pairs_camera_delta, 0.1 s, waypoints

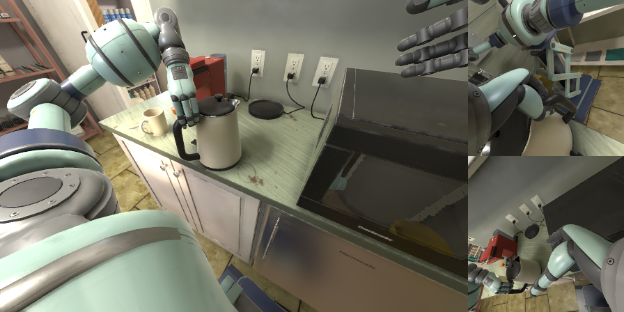R 181 -125 160, -73 3 68, 67 -16 72, 96, tips 15 -12 123, 21 106 124, 4 106 125, -13 107 122. L -137 -99 454, 1 73 68, -33 -64 69, 14, tips 19 -33 123, 21 -63 125, 4 -61 124, -12 -60 120. Camera 417, -1 -73 -68

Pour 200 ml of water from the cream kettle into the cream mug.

R: position x=+0 y=-1 z=+0 | L: position x=+0 y=-10 z=+10 rotation rx=+0.1 ry=+4.3 rz=+3.9 grip=-13 thumb thumb_x=-7 thumb_y=-37 thumb_z=-19 index index_x=-1 index_y=+28 index_z=-12 middle middle_x=+1 middle_y=+11 middle_z=-5 ring ring_x=+0 ring_y=+3 ring_z=-1
